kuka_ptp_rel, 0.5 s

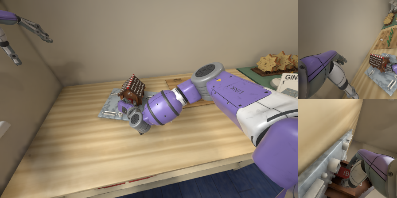R joints 101 31 -121 101 -18 -70 44, 599 -118 53, 78 -52 -34, 56 83 0, 22, tips 14 21 125, 15 71 125, 6 44 64, -10 42 56. L joints 106 33 -39 70 82 -80 -21, 650 151 374, 17 -20 -97, -63 74 -26, 96, tips 15 12 123, 21 -106 124, 4 -106 125, -13 -107 122. Torso joints 429. Base. Camera 160 -34 513, 64 -30 -71, -43 -91 0

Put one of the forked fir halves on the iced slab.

R: PTP_REL {A1 0.01, A2 -0.06, A3 0.13, A4 0.84, A5 0.21, A6 -0.80, A7 -0.42}
R: GRIP(25.5)
R: SET_thumb({thumb_x 0.9, thumb_y -0.3, thumb_z 0.0})
R: SET_index({index_x 0.0, index_y 2.6, index_z 0.0})
R: SET_middle({middle_x 0.0, middle_y -0.4, middle_z 10.5})
R: SET_ring({ring_x 0.0, ring_y -2.3, ring_z 9.4})
